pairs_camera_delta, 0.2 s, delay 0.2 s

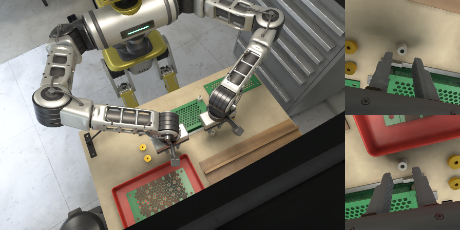R -2 115 818, 5 42 90, -91 40 -14, 30. L 150 45 842, 5 43 90, -90 40 -14, 30. Base. Camera 850, -5 -43 -90

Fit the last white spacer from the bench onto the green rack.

R: position x=+2 y=+16 z=+34 | L: position x=+2 y=+16 z=+35 | base forward=+0 left=+0 turn_left=+0.0
